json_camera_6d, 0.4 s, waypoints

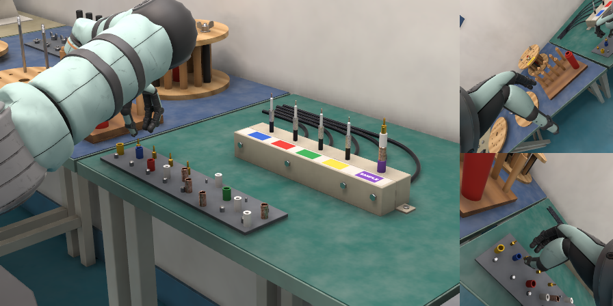R -160 -45 1377, 3 92 38, 69 -29 66, 19, tips 13 24 104, 20 55 105, 5 55 105. L -514 -295 1422, 2 93 38, -75 26 -61, 81, tips 13 10 103, 18 -89 104, 3 -90 105. Base. Camera 544, -2 -93 -38
{"right": {"position": [-0.160, -0.045, 1.377], "rotation": [-0.721, -0.245, 0.648, 0.692, -0.291, 0.661], "gripper": 0.019, "thumb": [0.013, 0.024, 0.104], "index": [0.020, 0.055, 0.105], "middle": [0.005, 0.055, 0.105]}, "left": {"position": [-0.514, -0.295, 1.422], "rotation": [0.663, 0.269, -0.699, -0.748, 0.264, -0.609], "gripper": 0.081, "thumb": [0.013, 0.010, 0.103], "index": [0.018, -0.089, 0.104], "middle": [0.003, -0.090, 0.105]}, "base": [0.000, 0.000, 0.000]}

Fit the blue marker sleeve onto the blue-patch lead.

{"right": {"position": [-0.167, -0.037, 1.383], "rotation": [-0.722, -0.249, 0.645, 0.691, -0.292, 0.661], "gripper": 0.019, "thumb": [0.013, 0.024, 0.104], "index": [0.020, 0.056, 0.105], "middle": [0.005, 0.055, 0.105]}, "left": {"position": [-0.513, -0.296, 1.422], "rotation": [0.663, 0.269, -0.699, -0.748, 0.264, -0.608], "gripper": 0.081, "thumb": [0.013, 0.010, 0.103], "index": [0.018, -0.089, 0.104], "middle": [0.003, -0.090, 0.105]}, "base": [0.000, 0.000, 0.001]}
